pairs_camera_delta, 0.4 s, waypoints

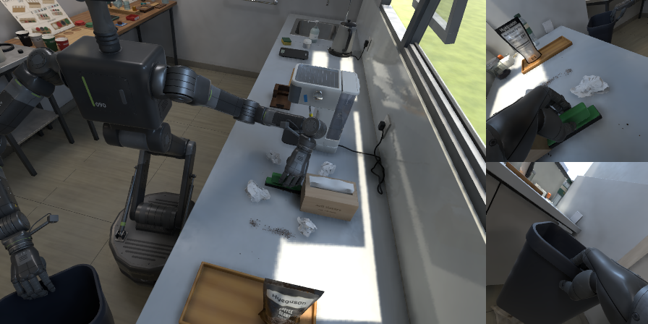R -590 383 818, 23 91 35, 59 16 -79, 0, tips 15 38 124, 22 54 125, 3 52 125, -12 52 121, -27 61 108. L 153 66 1019, -26 63 73, 33 -65 68, 13, tips 16 -30 125, 23 -58 126, 4 -58 126, -12 -56 121, -26 -55 109. Base. Camera 1583, 7 -73 -68

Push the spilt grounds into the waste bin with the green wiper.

R: position x=+0 y=-1 z=-1 rotation rx=-0.6 ry=+0.3 rz=-0.4 thumb thumb_x=+3 thumb_y=+36 thumb_z=-19 index index_x=-3 index_y=-14 index_z=-5 middle middle_x=+2 middle_y=-11 middle_z=-6 ring ring_x=+0 ring_y=-3 ring_z=-1 little little_x=+0 little_y=+0 little_z=+0 | L: position x=+0 y=+0 z=+0 grip=-12 thumb thumb_x=+1 thumb_y=-30 thumb_z=-12 index index_x=-3 index_y=+20 index_z=-8 middle middle_x=+0 middle_y=+2 middle_z=-1 ring ring_x=+1 ring_y=+3 ring_z=-1 little little_x=+0 little_y=+1 little_z=+0
